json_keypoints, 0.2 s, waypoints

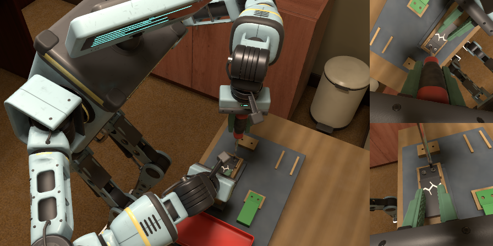R 464 -87 931, 2 79 -61, 100 -1 1, 20. L 472 -31 1061, -1 0 -100, -91 -42 1, 29. Base. Camera 652 -632 1821, -31 56 -77, 88 48 0
{"right": {"points": [462.5, -182.1, 1003.8, 444.2, -86.7, 930.5, 484.5, -87.1, 930.9]}, "left": {"points": [472.5, -30.6, 1180.6, 449.6, -40.9, 1060.8, 493.8, -20.3, 1060.5]}, "base": [0.0, 0.0, 0.000]}

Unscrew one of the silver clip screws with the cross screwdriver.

{"right": {"points": [462.8, -181.9, 1001.6, 444.4, -87.0, 927.7, 484.7, -87.5, 928.1]}, "left": {"points": [473.0, -30.0, 1180.8, 462.5, -29.3, 1060.9, 482.4, -31.0, 1060.8]}, "base": [0.0, 0.2, 0.000]}
